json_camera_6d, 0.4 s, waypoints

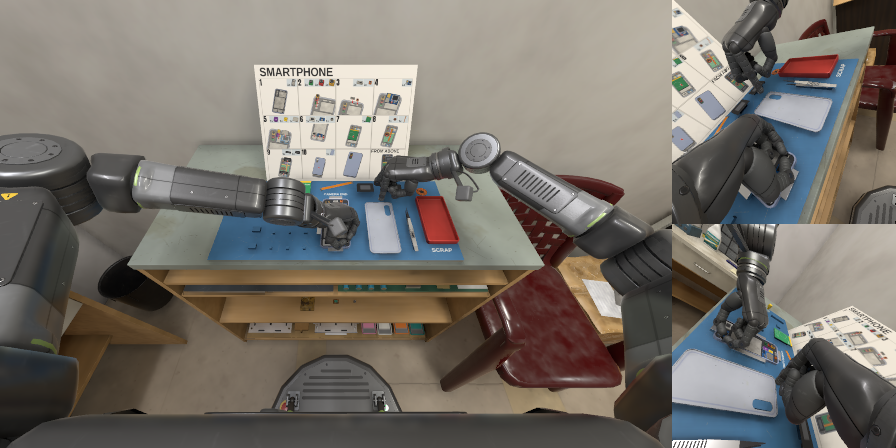R 119 -69 596, -33 50 80, -91 -40 -12, 0, tips 21 45 80, 18 48 125, 6 44 75, -10 40 66, -23 39 60. L 27 44 577, 19 71 68, -64 61 -46, 0, tips 18 -35 106, 19 -54 107, 7 -44 67, -9 -41 60, -21 -40 54. Base. Head 0 50. Camera 495, 0 -61 -79
{"right": {"position": [0.119, -0.069, 0.596], "rotation": [-0.258, 0.767, -0.587, -0.908, -0.400, -0.124], "gripper": 0.000, "thumb": [0.021, 0.045, 0.080], "index": [0.018, 0.048, 0.125], "middle": [0.006, 0.044, 0.075], "ring": [-0.010, 0.040, 0.066], "little": [-0.023, 0.039, 0.060]}, "left": {"position": [0.027, 0.044, 0.577], "rotation": [0.741, 0.349, -0.574, -0.645, 0.609, -0.462], "gripper": 0.000, "thumb": [0.018, -0.035, 0.106], "index": [0.019, -0.054, 0.107], "middle": [0.007, -0.044, 0.067], "ring": [-0.009, -0.041, 0.060], "little": [-0.021, -0.040, 0.054]}, "base": [0.000, 0.000, 0.000], "head": [-0.002, 0.874]}

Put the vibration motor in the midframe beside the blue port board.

{"right": {"position": [0.119, -0.069, 0.596], "rotation": [-0.258, 0.768, -0.587, -0.908, -0.400, -0.124], "gripper": 0.000, "thumb": [0.021, 0.045, 0.080], "index": [0.018, 0.048, 0.125], "middle": [0.006, 0.043, 0.075], "ring": [-0.010, 0.040, 0.066], "little": [-0.022, 0.038, 0.060]}, "left": {"position": [0.027, 0.045, 0.578], "rotation": [0.741, 0.348, -0.574, -0.645, 0.608, -0.464], "gripper": 0.006, "thumb": [0.018, -0.031, 0.107], "index": [0.018, -0.060, 0.108], "middle": [0.007, -0.044, 0.067], "ring": [-0.009, -0.041, 0.060], "little": [-0.021, -0.040, 0.054]}, "base": [0.000, 0.000, 0.000], "head": [-0.004, 0.872]}
